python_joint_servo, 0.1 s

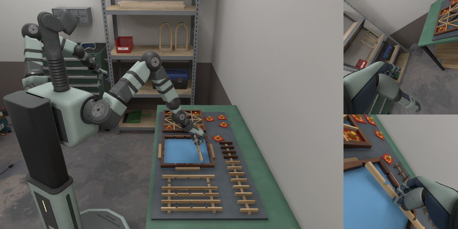R joints 132 13 -29 117 5 19 28, 429 -479 76, 0 -4 -100, 60 -80 3, 2, tips 13 33 104, 20 48 104, 5 47 105, -9 36 47. L joints 161 24 27 124 35 -4 -6, 483 184 253, 0 0 -100, -100 0 0, 81, tips 13 10 103, 18 -89 104, 3 -89 105, -11 -90 102. Torso joints 711. Base. Camera -571 -876 834, 77 42 -48, 49 -87 1
right.servo_j([2.311, 0.220, -0.504, 2.044, 0.096, 0.333, 0.495])
right.gripper.move(0.002)
right.move_thumb(0.013, 0.033, 0.104)
right.move_index(0.020, 0.048, 0.104)
right.move_middle(0.005, 0.047, 0.105)
right.move_ring(-0.009, 0.036, 0.047)
left.servo_j([2.808, 0.412, 0.471, 2.162, 0.617, -0.067, -0.102])
left.gripper.move(0.081)
left.move_thumb(0.013, 0.010, 0.103)
left.move_index(0.018, -0.089, 0.104)
left.move_middle(0.003, -0.089, 0.105)
left.move_ring(-0.011, -0.090, 0.102)
torso.move(0.711)
base.move(0.000, 0.000, 0.000)

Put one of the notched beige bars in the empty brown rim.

right.servo_j([2.258, 0.169, -0.438, 1.975, 0.209, 0.241, 0.683])
right.gripper.move(0.000)
right.move_thumb(0.014, 0.043, 0.100)
right.move_index(0.019, 0.044, 0.103)
right.move_middle(0.005, 0.042, 0.102)
left.servo_j([2.808, 0.412, 0.472, 2.163, 0.617, -0.067, -0.102])
